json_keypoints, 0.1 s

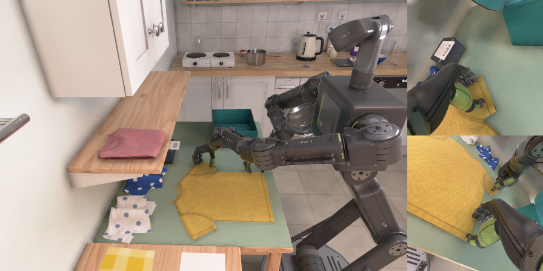R 307 -140 844, 0 -1 -100, 100 -2 0, 44, tips 15 17 124, 21 76 125, 4 76 126, -13 77 122, -28 79 109. L 541 -202 840, 1 1 -100, -82 57 0, 43, tips 15 -18 125, 21 -76 125, 4 -76 125, -13 -77 122, -27 -79 109. Base. Camera 489 863 1625, 5 -86 -51, -100 -4 -3
{"right": {"points": [306.7, -138.2, 963.7, 275.4, -139.0, 843.6, 339.0, -140.6, 843.9], "thumb": [15.3, 17.4, 124.4], "index": [21.0, 75.5, 125.4], "middle": [4.2, 76.4, 125.6], "ring": [-12.6, 77.2, 121.8], "little": [-27.6, 78.8, 109.2]}, "left": {"points": [540.4, -203.6, 960.2, 515.0, -184.3, 840.2, 567.1, -220.5, 840.1], "thumb": [14.8, -17.7, 124.6], "index": [21.0, -76.4, 125.4], "middle": [4.4, -75.8, 125.1], "ring": [-12.9, -77.2, 121.7], "little": [-27.4, -78.6, 108.9]}, "base": [0.0, 0.0, 0.000]}

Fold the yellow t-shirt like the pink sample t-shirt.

{"right": {"points": [306.9, -137.9, 960.7, 275.4, -138.7, 840.6, 339.4, -140.3, 840.9], "thumb": [15.4, 17.0, 124.4], "index": [20.9, 75.8, 125.4], "middle": [4.2, 76.6, 125.6], "ring": [-12.6, 77.6, 121.8], "little": [-27.4, 78.3, 109.1]}, "left": {"points": [539.9, -203.3, 956.7, 514.1, -183.8, 836.8, 566.8, -220.4, 836.7], "thumb": [14.9, -18.1, 124.5], "index": [21.0, -75.9, 125.4], "middle": [4.4, -75.7, 125.2], "ring": [-13.0, -77.0, 121.7], "little": [-27.4, -78.5, 108.9]}}
